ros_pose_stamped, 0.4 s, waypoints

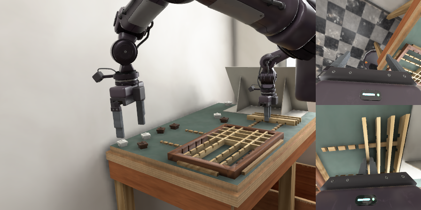R 422 -471 51, 0 0 -100, -1 -100 0, 7. L 477 372 237, 0 0 -100, 31 -95 0, 110. Base. Camera -97 867 462, 67 -71 -22, -74 -67 -8
right_pose: {position: {x: 0.4216, y: -0.4707, z: 0.0509}, orientation: {x: -1.000, y: 0.003, z: -0.002, w: 0.001}}
right_gripper: {position: 0.0071}
left_pose: {position: {x: 0.4767, y: 0.3721, z: 0.2366}, orientation: {x: -0.987, y: -0.158, z: 0.002, w: 0.000}}
left_gripper: {position: 0.1100}
base: {forward: 0.0000, left: 0.0000, turn_left: 0.000}

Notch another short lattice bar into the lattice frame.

right_pose: {position: {x: 0.4219, y: -0.4485, z: 0.0903}, orientation: {x: -1.000, y: 0.003, z: -0.001, w: 0.006}}
right_gripper: {position: 0.0000}
left_pose: {position: {x: 0.4764, y: 0.3723, z: 0.2367}, orientation: {x: -0.987, y: -0.158, z: 0.002, w: 0.000}}
base: {forward: 0.0000, left: 0.0002, turn_left: 0.000}
